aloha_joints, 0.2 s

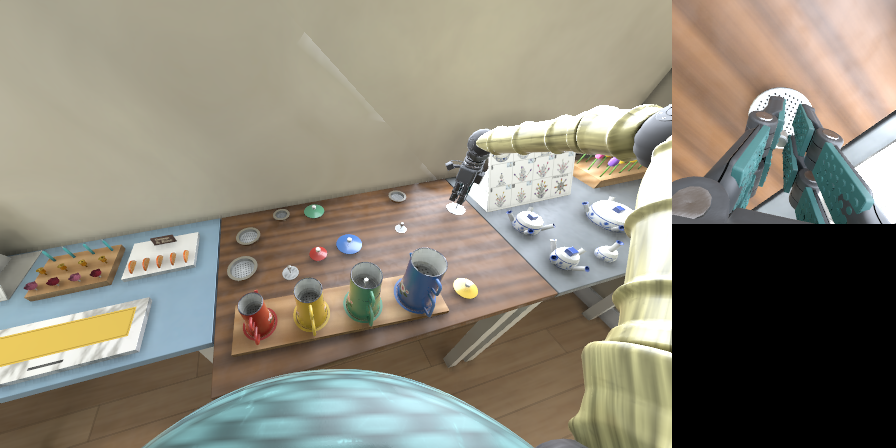R joints 113 39 30 68 -52 -59 -37, 888 -508 858, 0 0 -100, 71 -70 1, 11. Torso joints 639. Base. Camera 132 -4 1490, 70 -2 -71, -3 -100 0
[1.967, 0.687, 0.525, 1.185, -0.909, -1.027, -0.651, 0.10, 0.639, 0.000, 0.000, 0.000]

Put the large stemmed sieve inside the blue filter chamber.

[1.984, 0.689, 0.519, 1.199, -0.910, -1.031, -0.645, 0.07, 0.639, 0.000, 0.000, 0.000]
